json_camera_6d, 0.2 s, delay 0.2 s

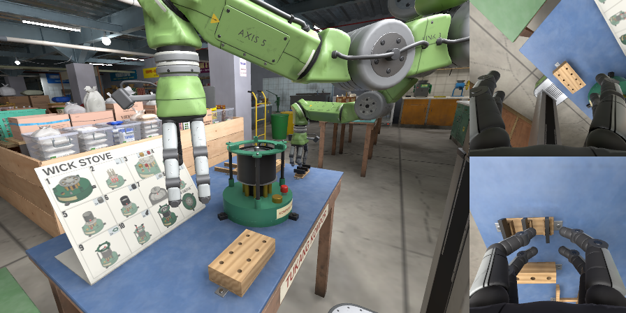R 309 29 1120, 4 96 28, -56 25 -79, 36, tips 19 -26 147, 18 26 147, -18 27 147, -18 -26 147. L -73 30 368, 4 96 28, -20 -27 94, 126, tips 18 83 141, 18 -82 142, -18 -82 142, -18 83 142. Base. Camera 1186, -4 -96 -28
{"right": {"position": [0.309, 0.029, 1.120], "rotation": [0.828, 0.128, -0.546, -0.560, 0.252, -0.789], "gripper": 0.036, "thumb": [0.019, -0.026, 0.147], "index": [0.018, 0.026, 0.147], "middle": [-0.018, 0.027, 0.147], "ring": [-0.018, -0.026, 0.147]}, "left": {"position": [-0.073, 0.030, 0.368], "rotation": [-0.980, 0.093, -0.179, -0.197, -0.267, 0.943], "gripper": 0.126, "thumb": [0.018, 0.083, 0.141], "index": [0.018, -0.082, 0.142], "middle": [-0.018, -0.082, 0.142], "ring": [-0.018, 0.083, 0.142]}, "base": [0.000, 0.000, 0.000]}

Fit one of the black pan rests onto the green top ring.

{"right": {"position": [0.310, 0.047, 1.125], "rotation": [0.828, 0.129, -0.546, -0.560, 0.252, -0.789], "gripper": 0.021, "thumb": [0.019, -0.017, 0.145], "index": [0.018, 0.016, 0.145], "middle": [-0.018, 0.016, 0.145], "ring": [-0.018, -0.015, 0.145]}, "left": {"position": [-0.071, 0.030, 0.367], "rotation": [-0.979, 0.093, -0.179, -0.198, -0.267, 0.943], "gripper": 0.126, "thumb": [0.018, 0.083, 0.141], "index": [0.018, -0.083, 0.142], "middle": [-0.018, -0.082, 0.142], "ring": [-0.018, 0.083, 0.142]}, "base": [0.000, 0.000, 0.000]}
